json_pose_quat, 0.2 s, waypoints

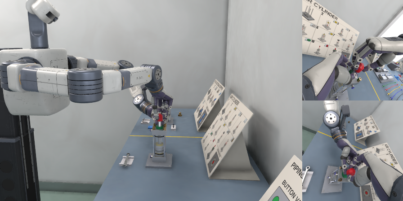R 559 3 210, -1 -1 -100, 39 92 -1, 18, tips 15 30 124, 24 63 125, 6 64 126, -10 41 57, -21 40 52. L 561 11 179, -1 -95 -31, -100 0 0, 2, tips 17 -35 124, 16 -59 125, 7 -45 62, -10 -43 56, -22 -42 51. Base. Camera 644 -1139 517, -10 97 -20, 99 10 -1
{"right": {"position": [0.559, 0.003, 0.210], "rotation": [0.002, -0.200, -0.980, 0.003], "gripper": 0.018, "thumb": [0.015, 0.030, 0.124], "index": [0.024, 0.063, 0.125], "middle": [0.006, 0.064, 0.126], "ring": [-0.010, 0.041, 0.057], "little": [-0.021, 0.040, 0.052]}, "left": {"position": [0.561, 0.011, 0.179], "rotation": [0.419, 0.571, -0.572, 0.415], "gripper": 0.002, "thumb": [0.017, -0.035, 0.124], "index": [0.016, -0.059, 0.125], "middle": [0.007, -0.045, 0.062], "ring": [-0.010, -0.043, 0.056], "little": [-0.022, -0.042, 0.051]}, "base": [0.000, 0.000, 0.000]}

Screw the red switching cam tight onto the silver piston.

{"right": {"position": [0.559, 0.002, 0.210], "rotation": [0.001, -0.397, -0.918, 0.003], "gripper": 0.003, "thumb": [0.016, 0.044, 0.120], "index": [0.023, 0.055, 0.122], "middle": [0.006, 0.054, 0.122], "ring": [-0.011, 0.042, 0.056], "little": [-0.021, 0.041, 0.051]}, "left": {"position": [0.560, 0.011, 0.179], "gripper": 0.000, "thumb": [0.021, -0.061, 0.112], "index": [0.021, -0.032, 0.113]}}
